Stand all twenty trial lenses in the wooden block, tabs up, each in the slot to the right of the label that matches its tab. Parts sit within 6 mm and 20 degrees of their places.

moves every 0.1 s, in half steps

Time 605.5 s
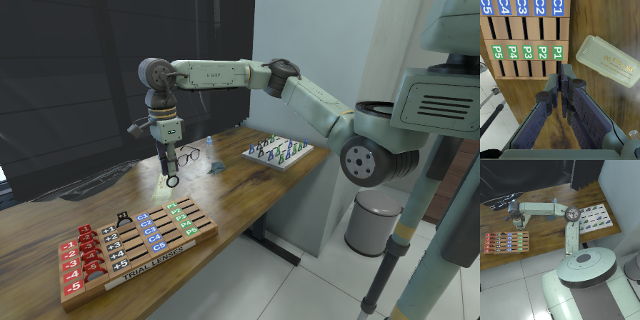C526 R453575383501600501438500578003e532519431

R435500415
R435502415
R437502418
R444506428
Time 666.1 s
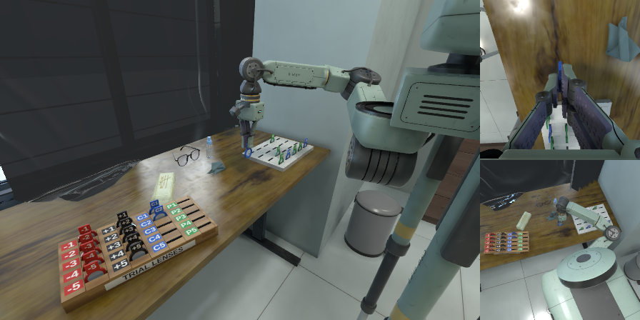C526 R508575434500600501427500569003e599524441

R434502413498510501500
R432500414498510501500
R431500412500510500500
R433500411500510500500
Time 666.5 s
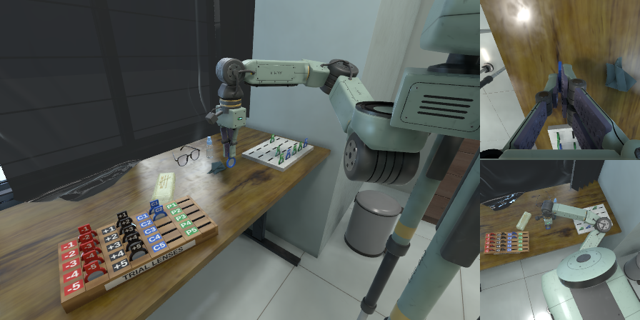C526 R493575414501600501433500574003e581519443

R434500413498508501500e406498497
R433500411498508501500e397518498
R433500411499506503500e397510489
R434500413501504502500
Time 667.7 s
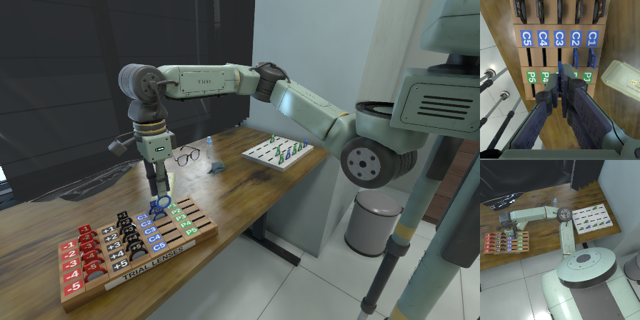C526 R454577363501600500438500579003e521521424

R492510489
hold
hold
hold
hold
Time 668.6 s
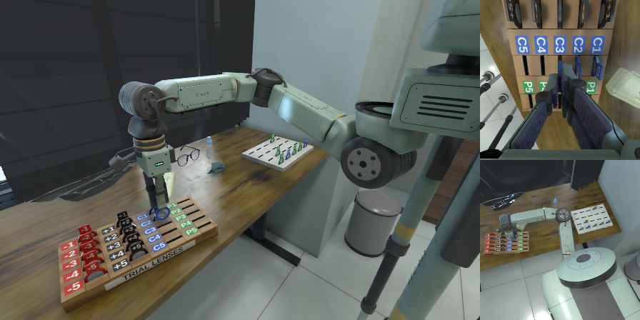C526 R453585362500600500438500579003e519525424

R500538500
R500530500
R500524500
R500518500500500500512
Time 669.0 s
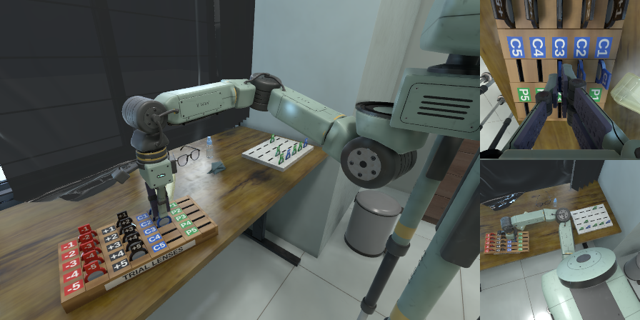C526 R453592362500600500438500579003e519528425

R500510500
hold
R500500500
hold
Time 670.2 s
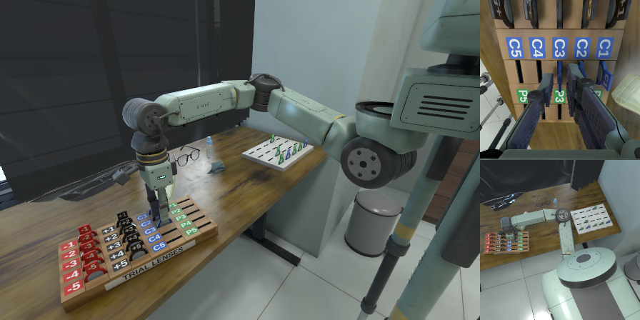C526 R453592362500600500438500579018e519529425

R514462513
R536460538
R555468561
R567482576500498500500
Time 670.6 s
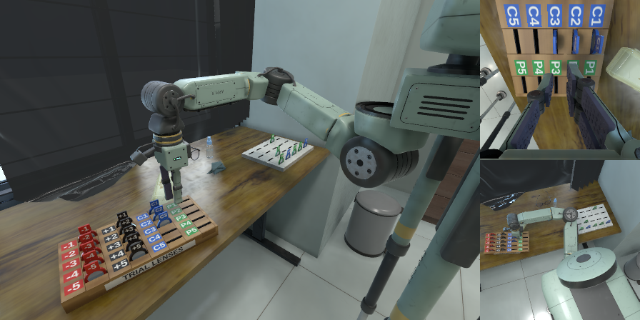C526 R462585372500600500438500579018e528525431

R572494577
R574500581501496497500
R571500578501494497500
R571502580499494498500
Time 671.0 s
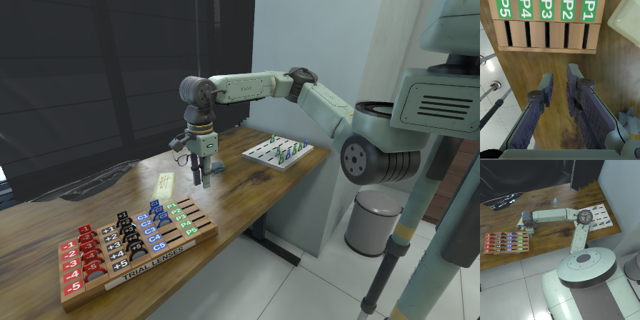C526 R478584390500600500435500576018e549525441

R573500579500494500500
R573500579502492499500
R572500582501492497500e603522516
R571500580499492498500
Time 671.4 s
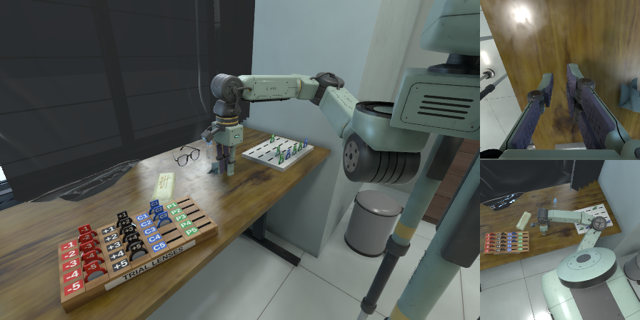C526 R494584407500600500431500573018e573529446

R571500580500492500500
R571500580502492499500
R573500579501492497500
R570500578501492497500
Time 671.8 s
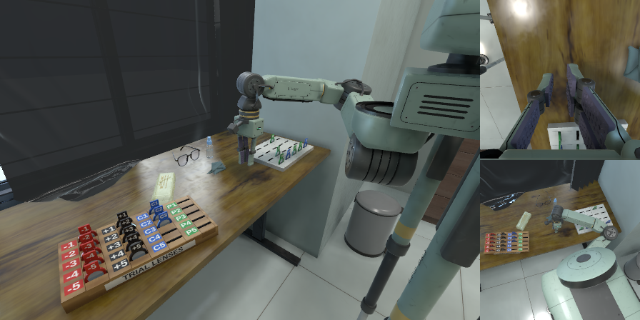C526 R511584425500600500427500568018e596534444

R570500578502492499500
R570500578500494500500
R570500578499494498500e570498470
R571502580502494499500e569482464
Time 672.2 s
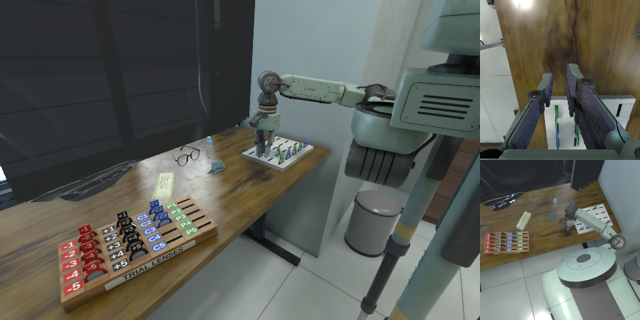C526 R526584443500600499423500564018e614537439

R570500578502496499500e561490466
R572498577
R570500578
R570504576502498499500
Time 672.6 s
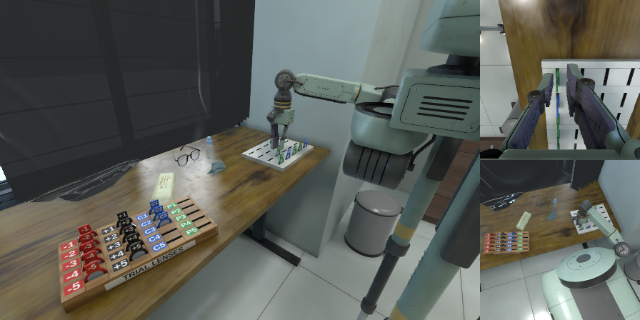C526 R542584460500600500422500563018e626537432

R570506576
R559512564
R548518552
R529522534
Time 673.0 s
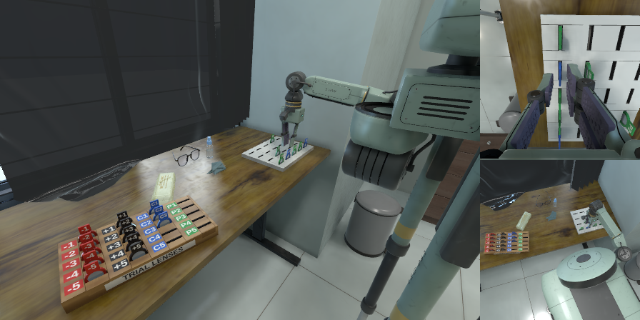C526 R555587473500600500422500563018e631540428

R515522519
R504514507
hold
hold
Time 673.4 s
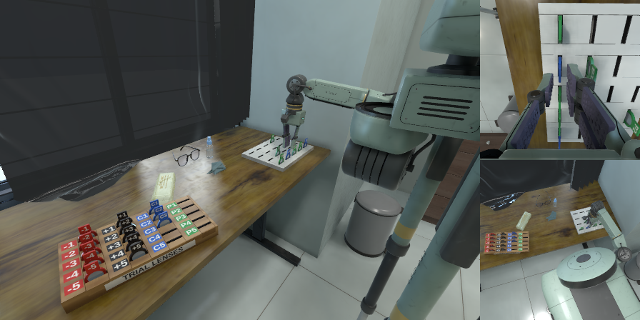C526 R556590475500600500422500563018e632541428

hold
R500512500
R502526499
R502526499
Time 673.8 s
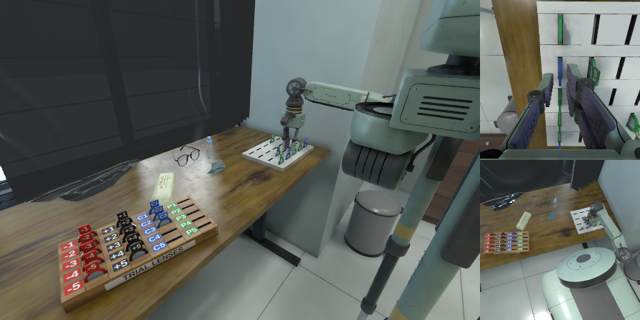C526 R556593475500600500422500563018e632543428

R500520500500500500482
R500514500
R500510500
hold
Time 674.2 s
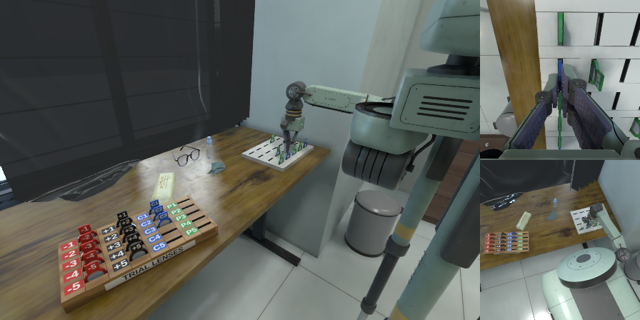C526 R556596475500600500422500562003e633544428

hold
R499478498
R499452498
R494428492
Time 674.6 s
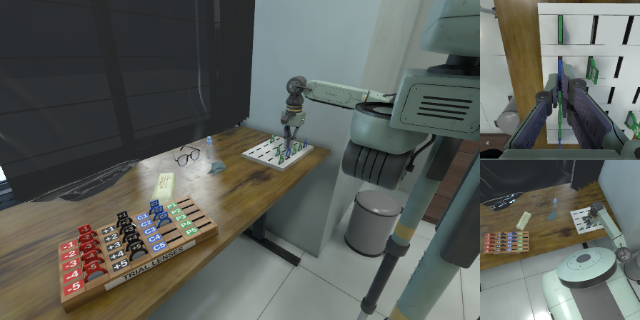C526 R556589474500600500422500563003e632542428

R484416479e492426493
R463426456e486422494
R446446436498502501500
R437474423498504501500
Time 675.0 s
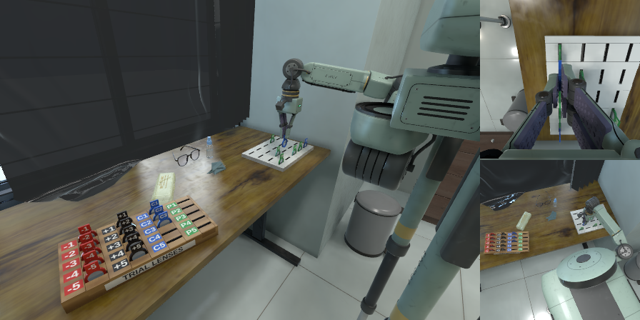C526 R546575463500600500423500563003e629528427

R435492419
R431498416500504500500
R431500416498506501500
R432502418498506501500
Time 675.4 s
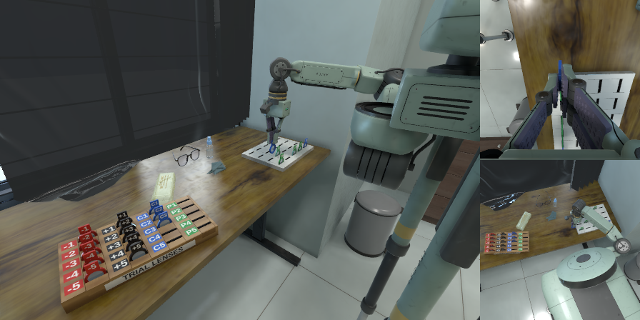C526 R532574445500600500425500566003e622524431

R432500418498506501500e445494529
R431500416498508501500e437494531
R431500416498508501500
R432500418500508500500
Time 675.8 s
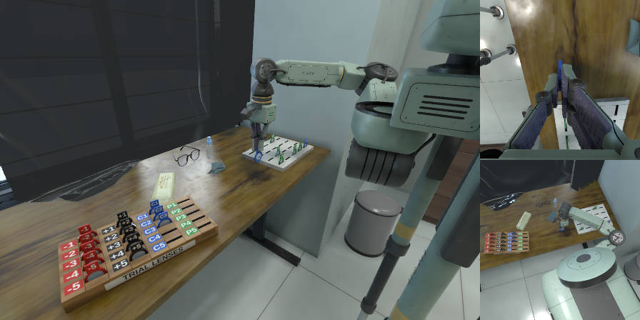C526 R517574427501600500429500570003e608521437

R432500418500508500500
R433500420498508501500e415490520
R432500418499508503500e407512524
R432500418499508503500e400516521
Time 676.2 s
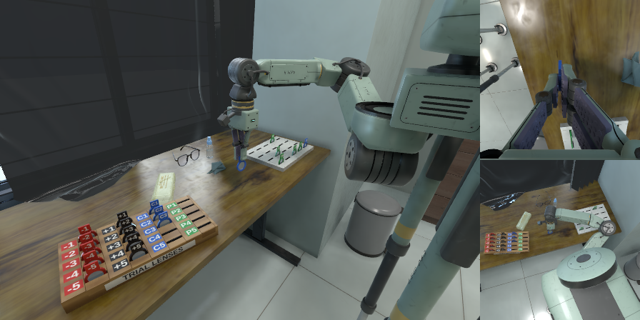C526 R502574409500600500433500574003e588518441

R432500418498508501500e395500508
R432500418500506500500e392502500
R432500418500506500500e388514498
R432502418
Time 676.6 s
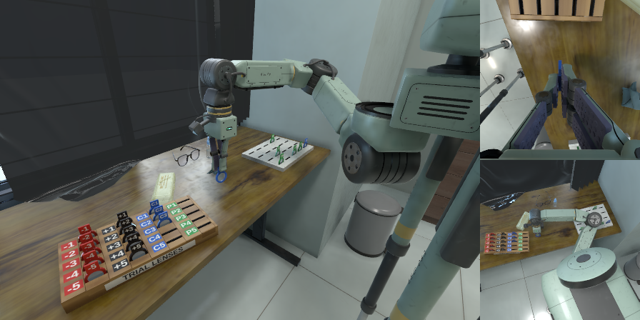C526 R487575391501600500437500578003e564519442

R432500418499504503500
R434500417e404490467
R432500418e394518466
R432502418e395524460
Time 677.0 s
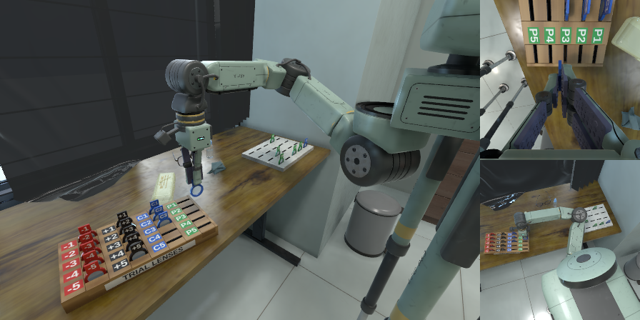C526 R474575375500600500438500579003e540519435

R436502421e407510452
R444504432
R452508444
R466512461
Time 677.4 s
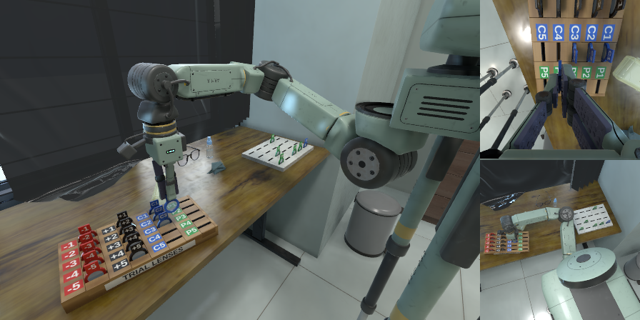C526 R460576358500600500438500578003e523520425

R481514476
R493508490
R499502498500500500500
hold
hold
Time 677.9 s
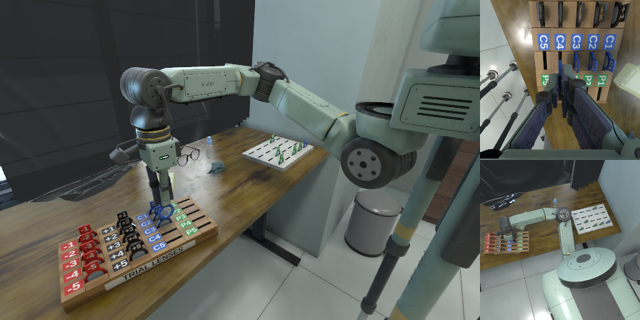C526 R459578356500600500438500579003e520521423

R500520500
R500540500
R500548500
R500544500
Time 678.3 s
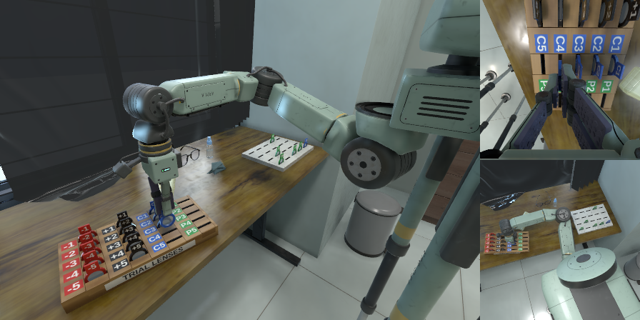C526 R459586356500600500438500579003e519524423

R500538500
R500532500
R500524500
R500516500500500500512
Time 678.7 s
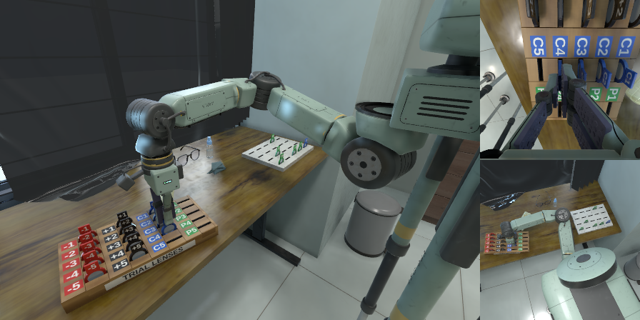C526 R459592356500600500438500578003e518527424

R500510500
hold
hold
hold
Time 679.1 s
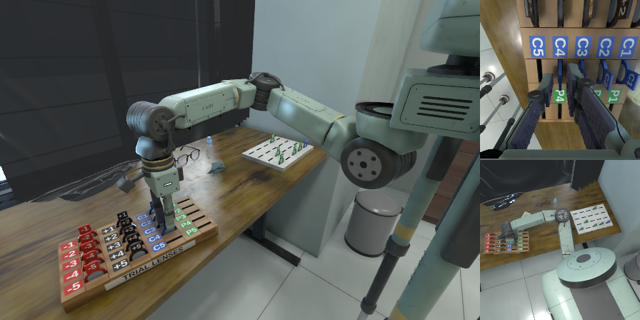C526 R459593356500600500438500578018e518528424

hold
hold
hold
hold
R503480505
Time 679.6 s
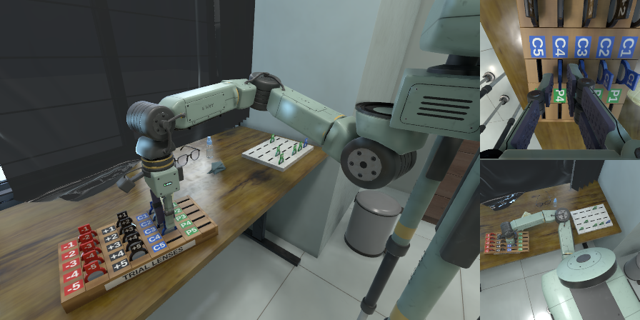C526 R459593356500600500438500578018e518528424

R512460514
R532458540
R552468565
R564482579
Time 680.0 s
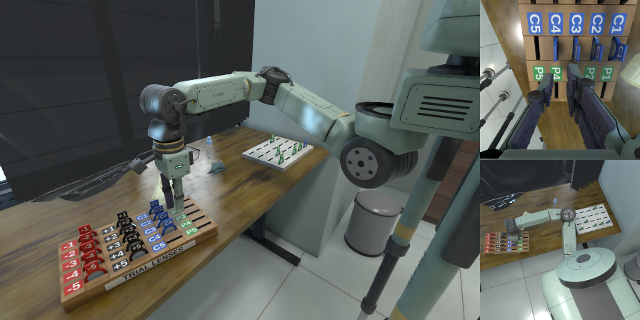C526 R465585364500600500438500578018e528524430

R568494582
R568500582499498498500
R568502582499496498500
R566502583
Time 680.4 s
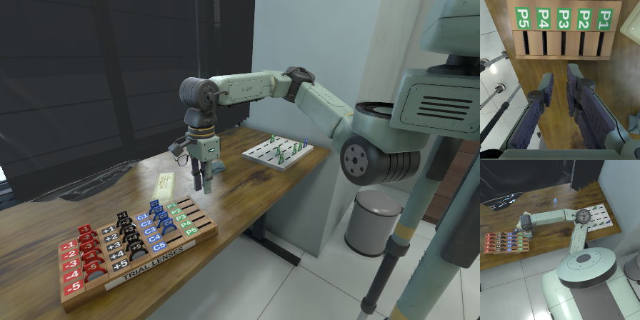C526 R480584382500600500437500578018e549525441

R567500585502496499500
R569500584
R569500584499496498500
R566500583499494498500e602530510
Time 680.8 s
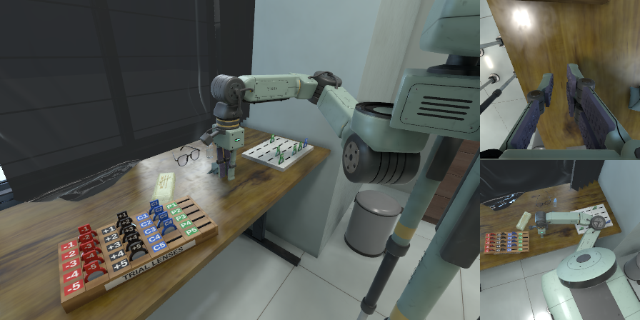C526 R495584401499600499435500576018e574529446

R566500583502494499500
R568500582502494499500
R569500584501492497500
R566500583501492497500
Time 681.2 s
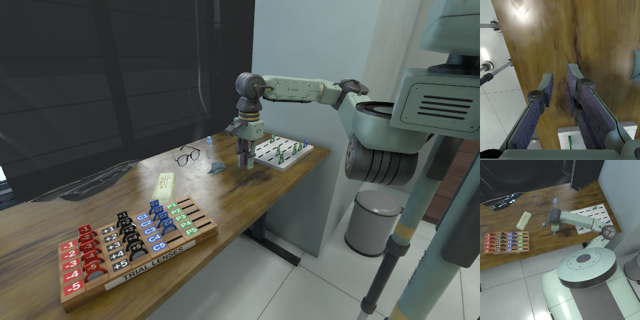C526 R510584419500600500431500572018e596535445

R566502583500494500500
R567500585500494500500e583500470
R566500583502494499500e576480464
R565500581502494499500e562490467
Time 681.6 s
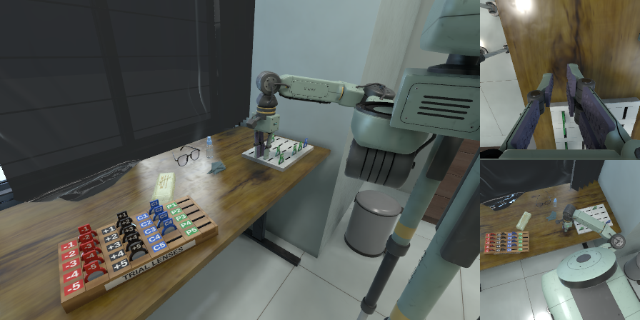C526 R523584435500600499428500569018e615536438

R566500583502494499500
R568500582502494499500
R568500582502494499500
R566500583
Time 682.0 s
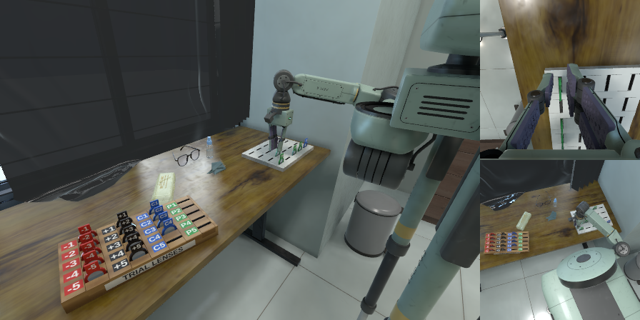C526 R538584453500600500425500566018e626538432

R565500581500496500500e528480476
R567500585e525470475
R569498584502496499500e517488484
R565500581
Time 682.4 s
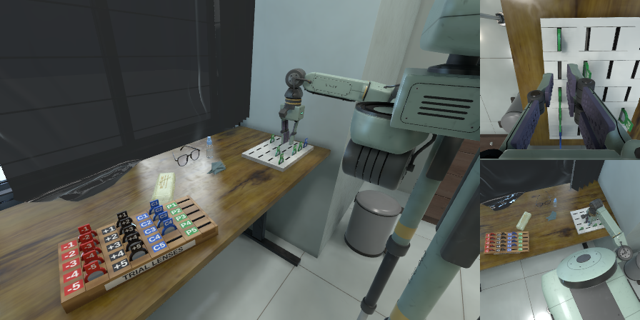C526 R555584474500600499423500563018e631535428

R565500581
R565500581
R567500585
R565504581
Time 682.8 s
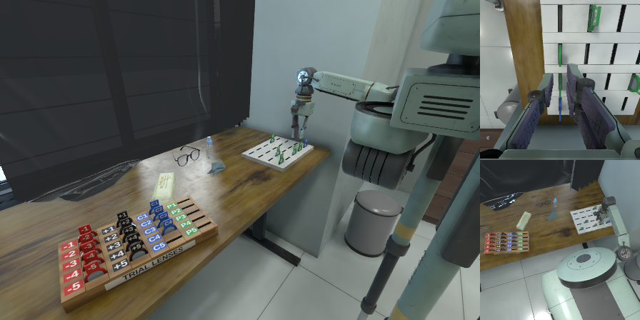C526 R570584492500600499422500563018e631536428

R562508580
R551512568
R542518555
R526522536
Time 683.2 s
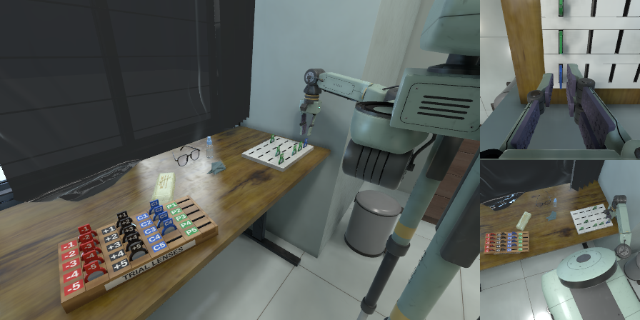C526 R582587507500600499422500563018e628538431

R513522520
R504514507
hold
hold
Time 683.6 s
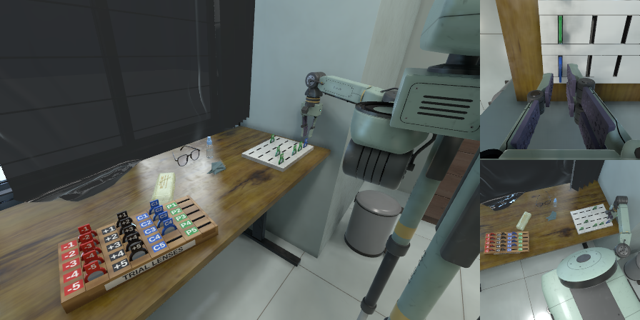C526 R584590510500600500422500563018e627540431

hold
R498514501
R499526503
R501528502
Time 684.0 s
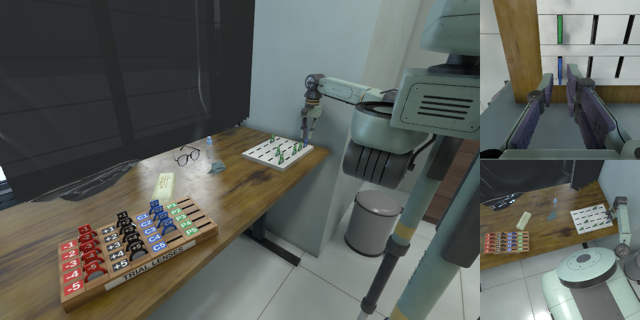C526 R584592510500600500422500563018e627541431

R500522500500498500482
R499514498
R500510500
hold
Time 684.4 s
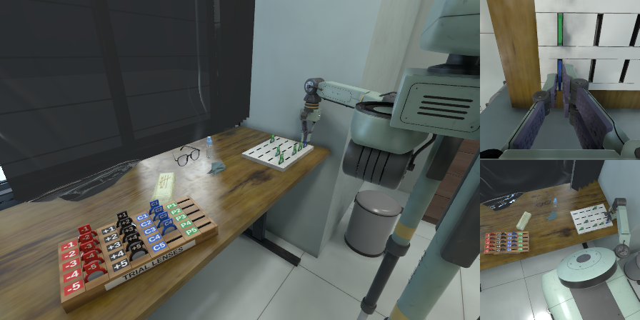C526 R584596510500600500422500562004e628543431

hold
hold
hold
R500478500
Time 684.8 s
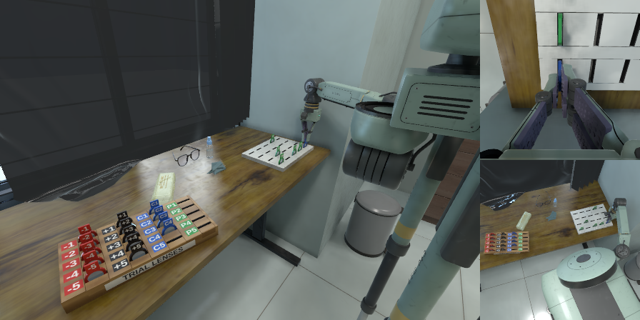C526 R584596510500600500422500562003e628543431

R499452498
R493426490
R484416479
R467426454
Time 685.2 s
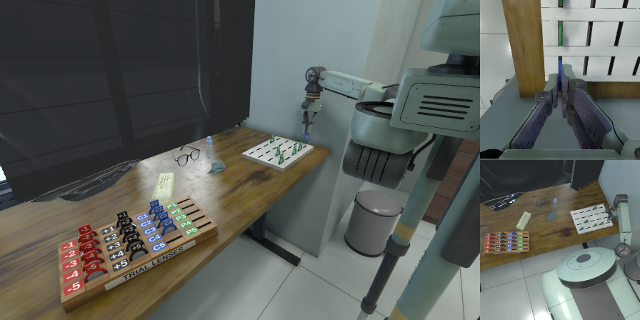C526 R582582508500600500422500562003e627535431

R449448432
R440474421500502500500
R436490416e516470478
R435498415498502501500e510466481
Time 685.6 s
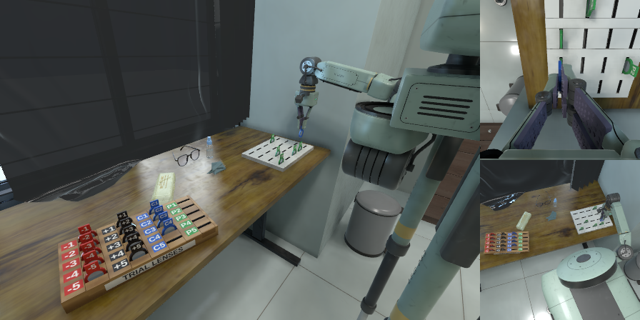C526 R570574491501600501422500563003e631529426

R434500413e507478487
R437502414496504502500e503488494
R434504413498506501500
R435502415498506501500
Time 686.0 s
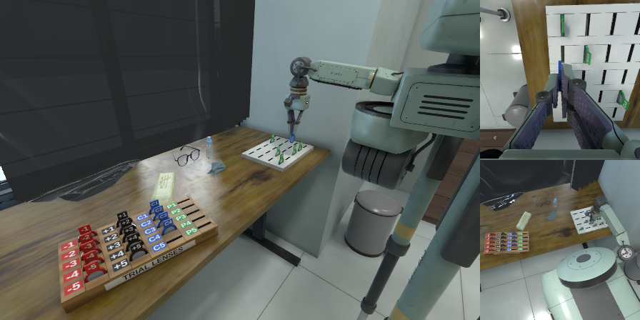C526 R556575473501600501424500565003e632525424

R434500413498504501500
R436500416498504501500e482498514
R435502415498506501500e476502519
R435502415498506501500
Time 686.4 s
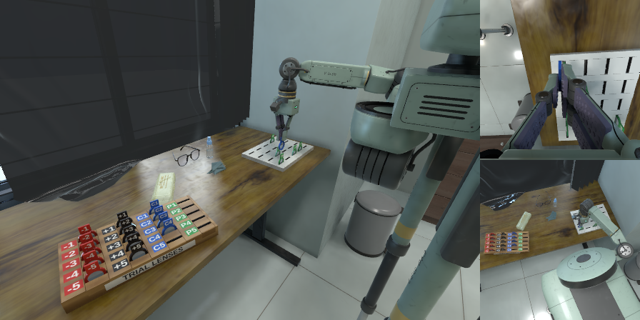C526 R543575456501600501426500568003e627523427

R436500416498506501500
R435500415498506501500
R435500415498508501500
R436500416498508501500e443484525
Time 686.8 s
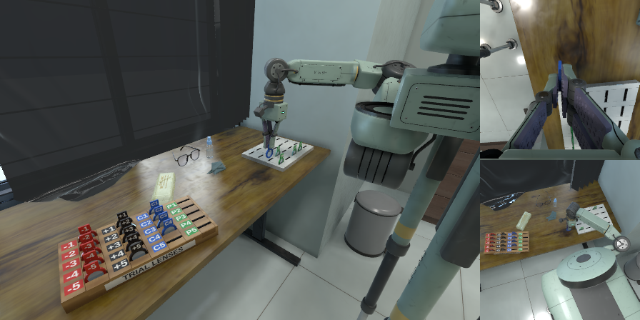C526 R527575435501600500430500572003e617518431

R435500415499506503500e433496531
R437500415499506503500e425514537
R436500414498506501500e414506534
R436500416498506501500e405506530
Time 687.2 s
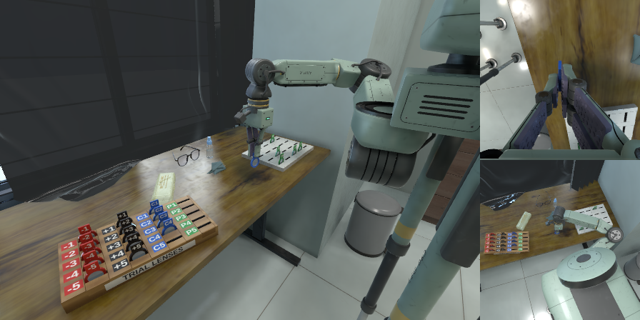C526 R513575416500600500434500575003e600518439

R437500418e400510525
R436502416500504500500e397496514
R436502414500506500500e389498509
R436500414e386508503
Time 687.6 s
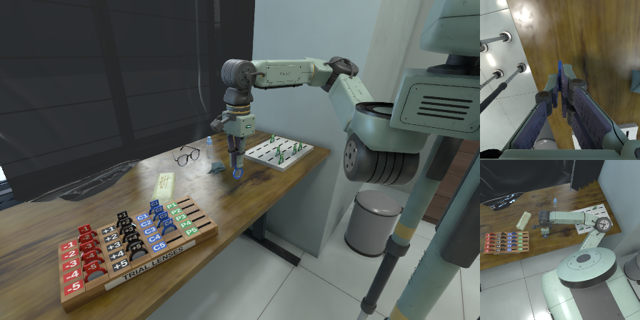C526 R499575397501600501437500578003e576518442

R436500416498502501500e390500492
R437500418498502501500e391506485
R436498416e386516481
R436500416e391506469
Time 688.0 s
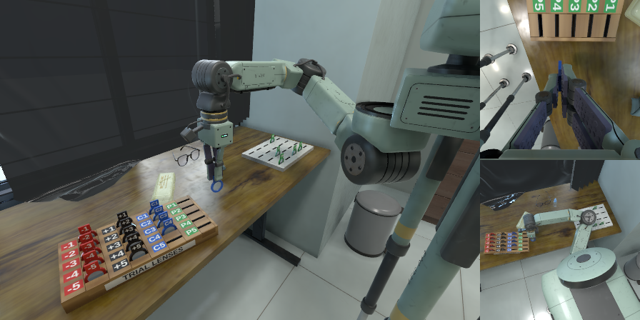C526 R485575378501600500438500578003e551520439

R436502416e401492457
R436502414
R438502417
R447504429
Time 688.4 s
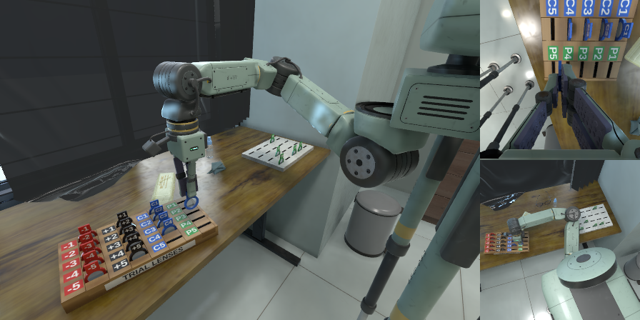C526 R471575360501600500438500578003e529517428

R456508442
R468512460
R482514478
R493508490
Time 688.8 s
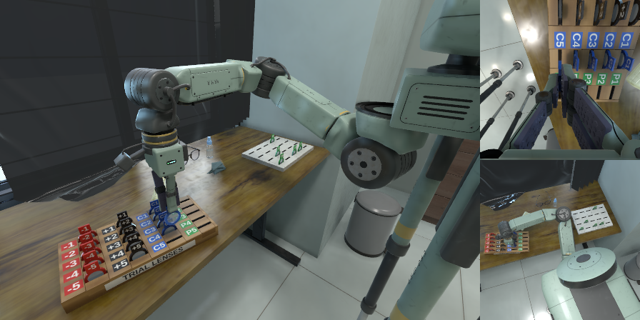C526 R464578350500600500438500578003e519518421

hold
hold
hold
R498520501
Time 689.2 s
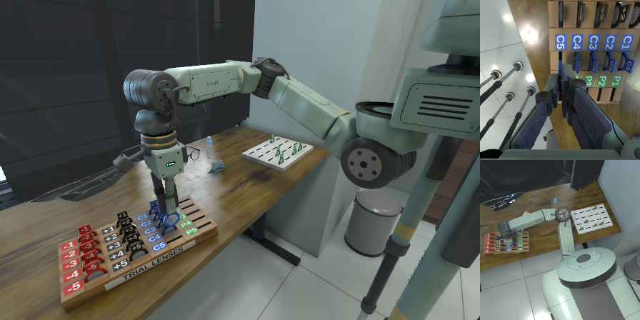C526 R463578350500600500438500578003e519518421

R498540501
R500548500
R501542502
R500536500
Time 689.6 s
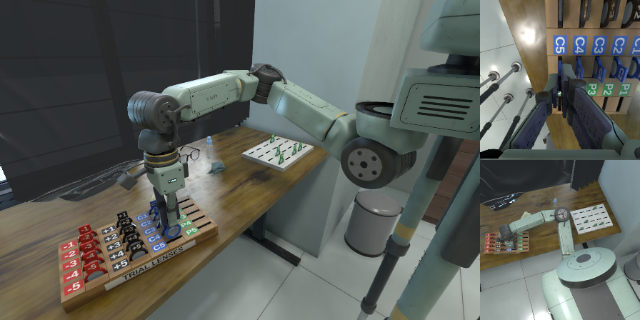C526 R463588350500600500438500578003e518522422

R500532500
R500524500
R500516500500502500512
R500508500
